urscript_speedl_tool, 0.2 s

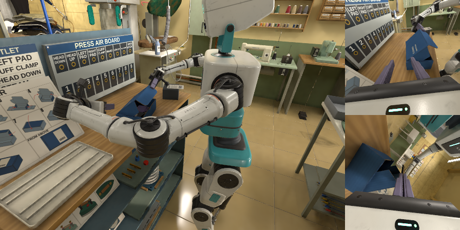R -108 378 982, -10 6 -99, 49 -86 -10, 2. L -294 371 728, 10 42 90, 99 0 -11, 60. Base. Camera 525, 1 49 87, 100 -3 0

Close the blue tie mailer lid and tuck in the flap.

speedl(in_tool([0.047, -0.030, 0.005, 0.05, 0.02, -0.68]), a=5) # right
rq_move(255) # right
speedl(in_tool([0.000, 0.000, 0.000, 0.00, 0.00, 0.00]), a=5) # left
rq_move(136) # left
set_base([0.000, 0.000, 0.00])
